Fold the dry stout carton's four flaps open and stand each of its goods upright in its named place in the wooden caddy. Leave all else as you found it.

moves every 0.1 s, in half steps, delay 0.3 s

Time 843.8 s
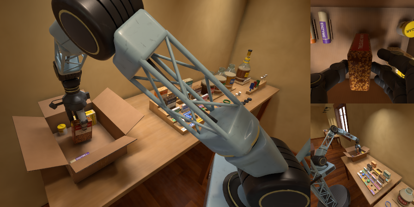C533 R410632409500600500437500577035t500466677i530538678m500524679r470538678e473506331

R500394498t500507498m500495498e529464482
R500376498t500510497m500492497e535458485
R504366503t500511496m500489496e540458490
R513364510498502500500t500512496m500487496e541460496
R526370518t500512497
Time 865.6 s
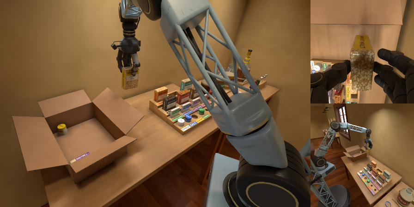C533 R469583468499600500437499578035t500469677i530538678m500527680r470538678e500492359

R616500576
R614500576502502500500
R614504576e540526567
R612510574
R603526568500502500500
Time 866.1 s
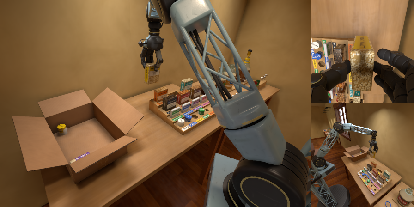C533 R499584489500600500439500579035t500469677i530538678m500527680r470538678e510496375

R596540563
R581560553
R562576542
R542586527502502498500e505538535
R526586516e494534525
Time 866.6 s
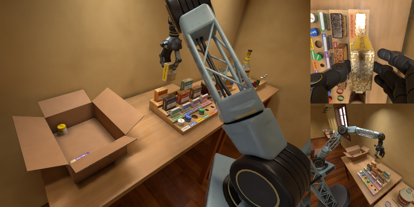C533 R528589508499600500440500580035t500469677i530538678m500527680r470538678e521505394

R509572505e492524515
R502552498e493516509
R500524498
hold
hold
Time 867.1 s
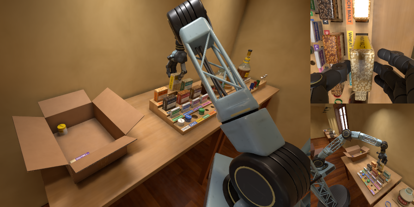C533 R539612515500600500440499580035t500469677i530538678m500527680r470538678e523515404

hold
hold
hold
hold
R498496498
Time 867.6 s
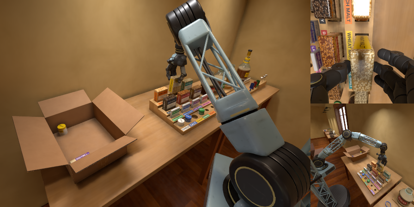C533 R539614515500600501440499580035t500469677i530538678m500527680r470538678e523515404

hold
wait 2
R500502498500500502500
R500504498502498502500
R502512500
R502518500
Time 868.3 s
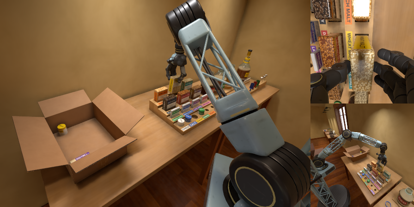C533 R538614515500600501440499580035t500469677i530538678m500527680r470538678e523515404

R502520500502500498500
R498518498505500495500
R493518493507500491500
R489522492507500491500
R491526493505500493500
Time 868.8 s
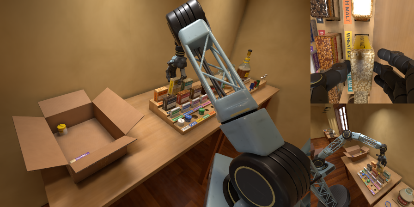C533 R539618515499600502440498580035t500469677i530538678m500527680r470538678e523516404

R495526493505500495500
R497524495503500496500
R496516497
R500508500
hold
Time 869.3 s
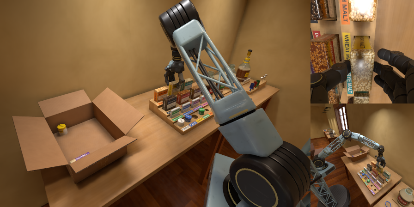C533 R537625514506600507440497580035t500469677i530538678m500527680r470538678e517516401

R500498498
hold
Rt500500499m500496498
Rt500500499m500499500
Rt500501500m500499500
